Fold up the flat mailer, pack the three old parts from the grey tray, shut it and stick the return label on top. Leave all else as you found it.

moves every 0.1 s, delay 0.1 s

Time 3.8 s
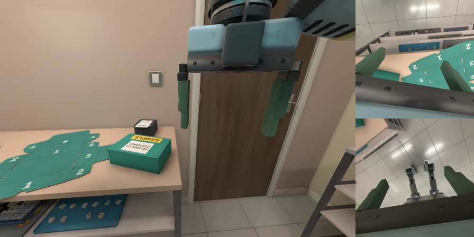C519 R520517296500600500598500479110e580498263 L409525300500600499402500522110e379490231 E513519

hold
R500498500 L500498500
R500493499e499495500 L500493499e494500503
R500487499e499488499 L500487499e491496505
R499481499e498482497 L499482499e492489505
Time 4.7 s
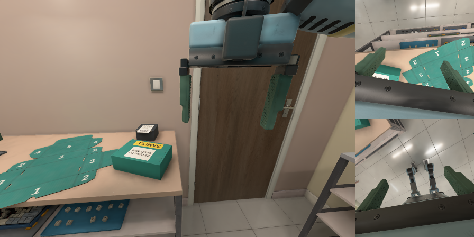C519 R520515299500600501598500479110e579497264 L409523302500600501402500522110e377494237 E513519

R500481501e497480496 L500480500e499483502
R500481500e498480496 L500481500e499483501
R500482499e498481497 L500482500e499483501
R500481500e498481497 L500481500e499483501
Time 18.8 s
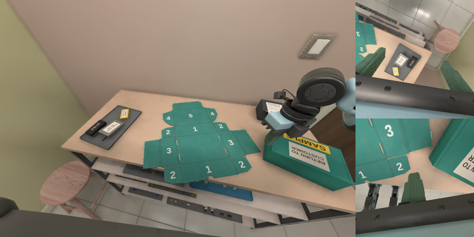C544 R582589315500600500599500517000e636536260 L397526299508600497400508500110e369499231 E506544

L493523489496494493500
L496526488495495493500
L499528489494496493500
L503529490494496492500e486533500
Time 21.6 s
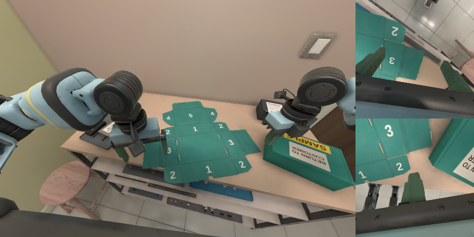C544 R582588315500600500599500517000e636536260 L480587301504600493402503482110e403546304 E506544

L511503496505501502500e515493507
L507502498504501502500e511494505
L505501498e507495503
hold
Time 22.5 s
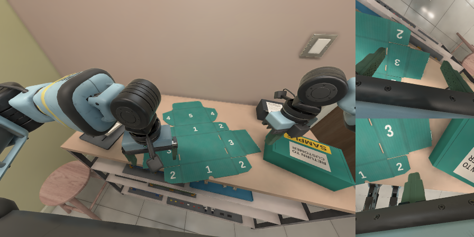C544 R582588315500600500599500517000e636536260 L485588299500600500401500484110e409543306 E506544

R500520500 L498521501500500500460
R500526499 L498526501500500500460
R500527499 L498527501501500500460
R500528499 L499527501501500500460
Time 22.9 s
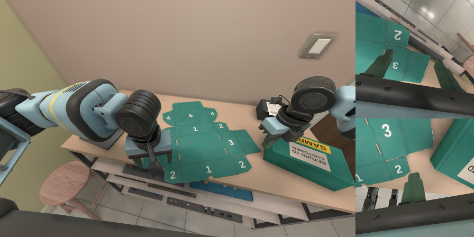C544 R582597315500600500599500517000e636540260 L484597299500600500401500483067e408549305 E506544

R500528500e499508502 L499527501500500500460
R499530500e498508503 L499529501500500500460
R498531499e498510503 L500531501500500500469
R498529499 L502529501
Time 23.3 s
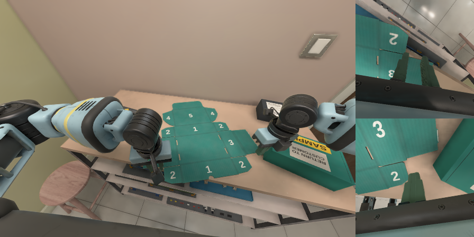C544 R581610315500600500599500517000e636544261 L484610300500600501401500484010e407556304 E506544

R499526500 L502526500
R499521500 L502521500
R499517500 L502516500
R499509500 L501509500
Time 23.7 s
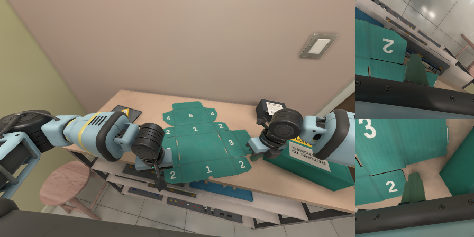C544 R581620315499600500599501517000e635548262 L484620300499600500401500484000e408562304 E506544

R500507500
hold
L500500501
hold
hold
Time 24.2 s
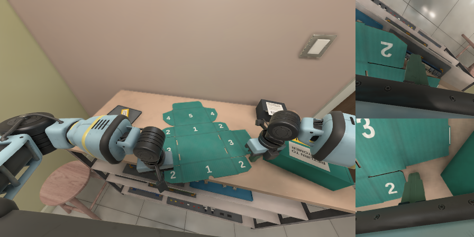C544 R581620315499600500599500517000e635548262 L484622300500600501401500484000e408562304 E506544

hold
L500500502
hold
hold
L501500501
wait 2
L500503501
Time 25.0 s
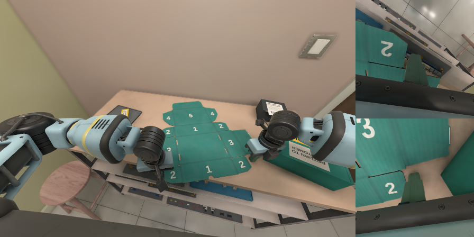C544 R581620315499600500599501517000e635548262 L485622300500600501401500484000e408562304 E506544

hold
L500502501
hold
hold
R496506499500501499500 L504499502
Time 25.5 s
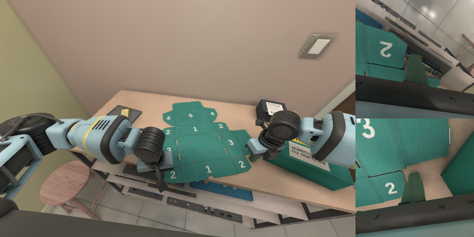C544 R581620315499600500599501517000e635548262 L484623300500600501401500484000e408563304 E506544

R493505499 L507497502
R489504498 L508496503e508495505
R487503498 L507497502
R489502498
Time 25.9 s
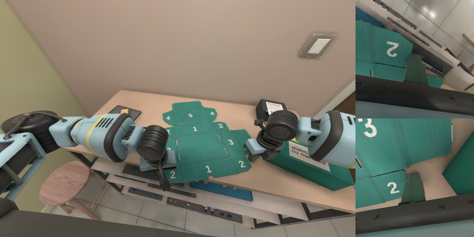C544 R579619314502600500599498515000e634548263 L487621301499600500401499484000e411561305 E506544

L502498501
R492496499 L502493502500501499500
R489491499500500503500 L500489504
R480491499500502503500e494495508 L491491509500503499500
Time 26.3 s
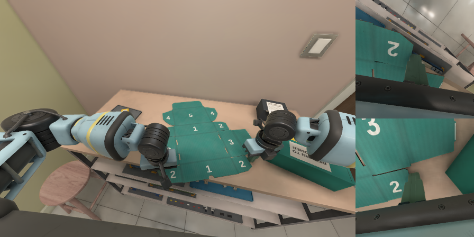C544 R577618314501600500599498515000e634547264 L487618301498600500401498484000e411560305 E506544

R472496497500505502500e490496514 L480496515500506499500
R467499493500507501500 L473499518500508498500
R465500488500509502500 L471501517500510498500
R466499480500510502500 L474500512501511499500
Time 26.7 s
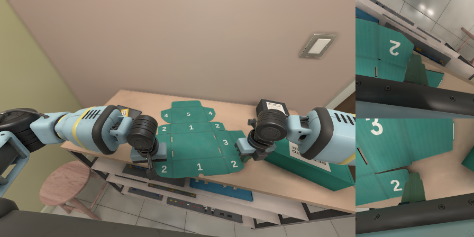C544 R567617311502600500600498505000e630547269 L475618308499600500400499495000e400557300 E506544

R469499474500510502500 L478499506501511499500
R475496473500508502500 L486497500500509499500
R480492477500506502500 L493494497500507499500
R482485486 L503487496
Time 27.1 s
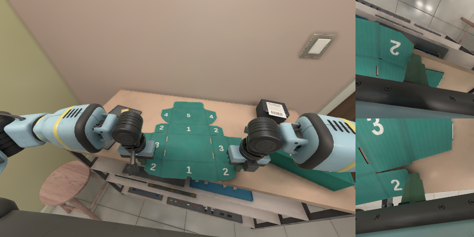C544 R558616301502600500600498492000e628547272 L467616309498600501400498507000e392555296 E506544

R485480495e495489506 L509482497
R492483499 L506484498499502498500
R502493499 L497493499
R512506499 L487507501
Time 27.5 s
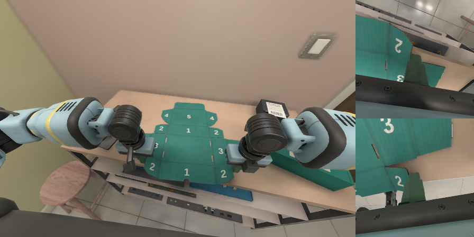C544 R555610299501600500600499492000e627544272 L468610308500600500400500509000e392553297 E506544

R517518498500501501500 L484518502e485505489
R508522499 L493522501e494506495
R496517501 L505517500
R489502502 L510503499
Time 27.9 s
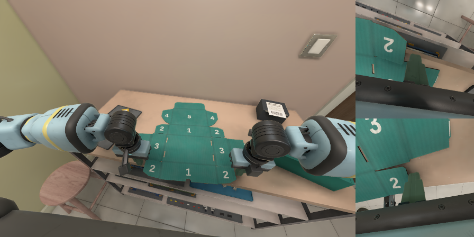C544 R558617299500600500600500491000e629548270 L465618309500600500400500509000e390555295 E506544

R489490501 L511489499
R492489501 L515481498
L521480497
L529483496
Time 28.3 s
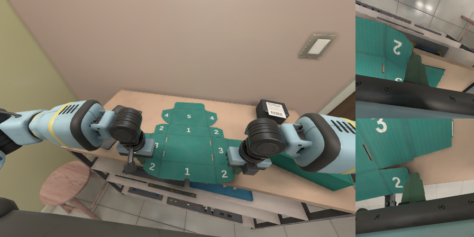C544 R557614300501600500600499491000e628547272 L471611309499600501400499508000e395553299 E506544

L536488495
L539497496500500498500
R498498500 L537504497500500496500
R491491501 L533514497499500492500e519511506
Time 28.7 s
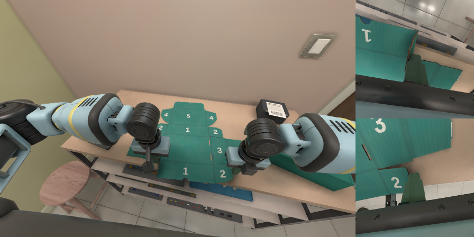C544 R555614299500600500600500491000e627547272 L486609307502600500400502509000e408554305 E506544

R483483502 L528521497499500489500
R474481503 L518523498499500490500
R468485504e476490523 L510521499499500492500
R464495503500500502500 L505512500500500495500
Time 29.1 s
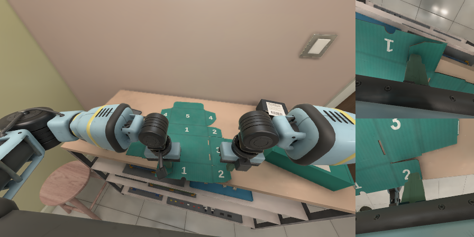C544 R545607300500600500600500491000e620544280 L495618306515599499402515509000e410561305 E506544

R463505503500500504500
R468515504501500507500 L501504500
R474522504501500510500
R482524502501500510500
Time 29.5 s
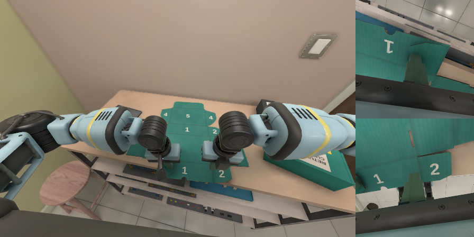C544 R531612302491600501599509491000e612549286 L495618306517599499402517509000e409561304 E506544

R490522501501500508500
R496513501501500505500
R501502501 L500502500
R508489500500500498500 L494493501500500502500
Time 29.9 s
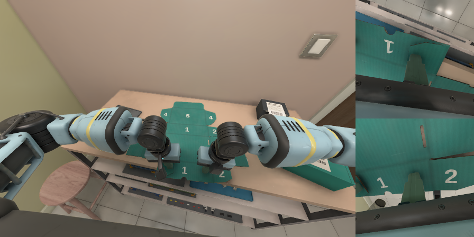C544 R529618302483598502598517491000e613554284 L495618306517599499402517509000e409561304 E506544

R515478499499500494500e504480499 L486481501500500506500
R520468498499500492500e505473498 L479469502501500508500
R523464499499500491500e505473497 L475465504501500509500
R524468506499500491500e506477496 L474469511501500509500
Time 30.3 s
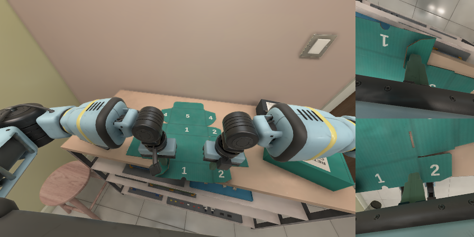C544 R537606301493600501599507491000e616544283 L487607307507600500401507509000e407553305 E506544

R523475516499500493500 L475475521501500507500
R521486530 L477486534500500504500
R518496540 L478495545
R517500544 L479498550
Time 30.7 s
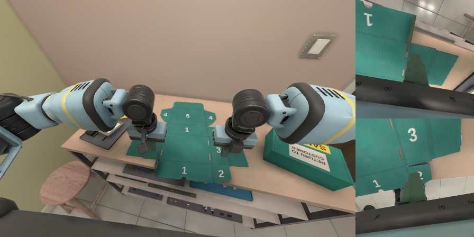C544 R546599313499600500600501491000e617540282 L477600321500600500400500509000e402548303 E506544

R517501544 L479500550e495496498
R518503544e492499506 L480503549e499496500
R519507544500500499500 L481506548
R519514543 L484514547
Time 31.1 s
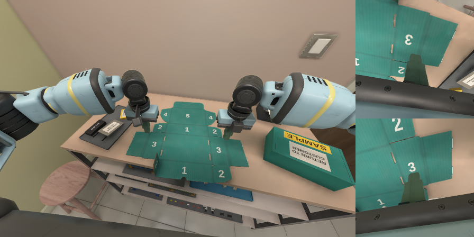C544 R553600333500600500600500491000e614540284 L467601342500600499400500509000e401547303 E506544

R518522540 L487522544
R516522532 L490522535
R512517522 L494516525
R506510511 L497509512
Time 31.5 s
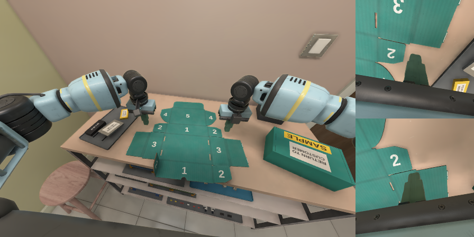C544 R560608347500600499600500491000e609545287 L462609357500600499400500509000e406551305 E506544

R501503504
L500501500501500500500
hold
R500502500 L501502500
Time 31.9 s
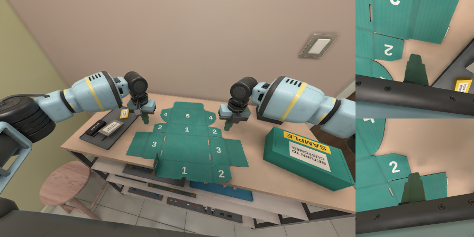C544 R560609348500600500600500491000e609546288 L462610358500600500400500509000e407551305 E506544

R503509502 L503508502
R505517503 L505516503
R505520503 L505520503
R503518502500499500500e498505501 L504519502
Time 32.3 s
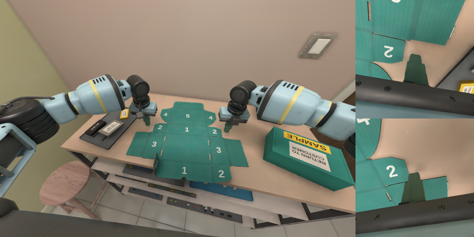C544 R561615349500600500600500491000e608549288 L464616359500600500400500509000e409554305 E506544

R501516501 L503516501
R500514500 L501514500
R500509500 L500508500
R500503500 L500503500e499496500
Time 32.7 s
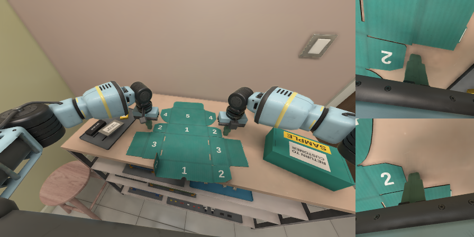C544 R562620349500600500600500492000e608551288 L464621359500600500400500509000e410557306 E506544

Le499497500
hold
hold
R496503500 L504502500
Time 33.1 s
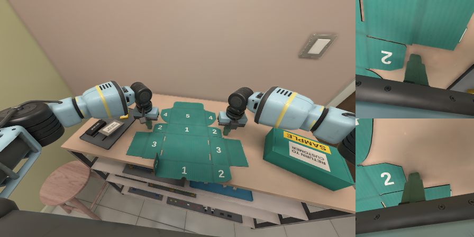C544 R562620349500600500600500492000e608551288 L464621359500600500400500509000e410556306 E506544

R493503501 L507502499
R490503501 L511502499
R489502501 L510502499
R491502500 L507502500
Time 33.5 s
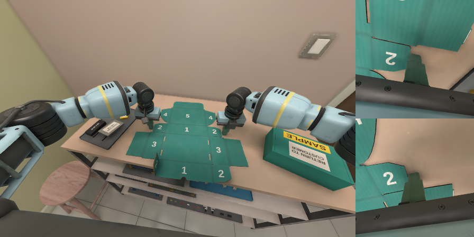C544 R560620349501600500600499491000e606551289 L467621359499600500400499509000e412556307 E506544

R494501500 L504501500
R493496500 L505496500
R492490501 L506489500
R490482501 L508482499
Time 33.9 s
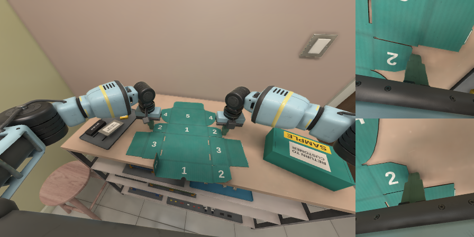C544 R560618349502600500600498491000e606550289 L467619359498600500400498508000e412555306 E506544

R488479500 L511479498
R485478500500500502500 L514478497
R484480501 L515480498
R496489500 L504489499
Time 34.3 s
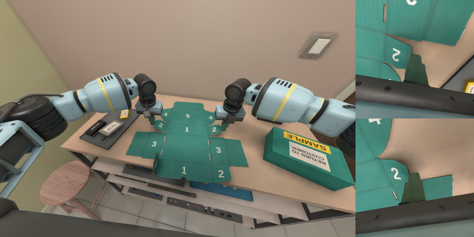C544 R555609350501600500600499491000e604546290 L471610359499600500400499508000e414552308 E506544

R510500499e509497495 L490500500
R519510498 L481511502
R518517498 L481518502e488505495
R511522499 L489522501
